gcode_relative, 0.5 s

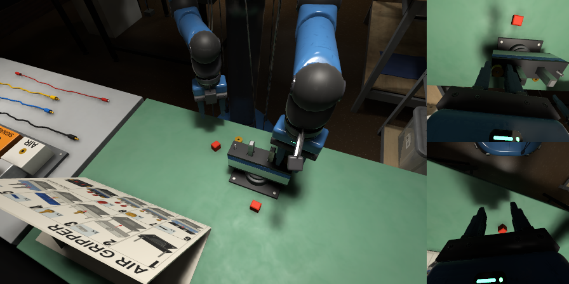R 410 -91 914, 0 0 -100, -20 98 0, 53. L 621 118 968, 0 0 -100, -43 -90 0, 32. Base. Camera 913 6 1433, -59 -13 -80, -10 99 -8

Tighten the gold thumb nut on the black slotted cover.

T2 G91 G1 X0.2 Y0.0 Z-0.2 A0.0 B0.0 C0.3 S12.8
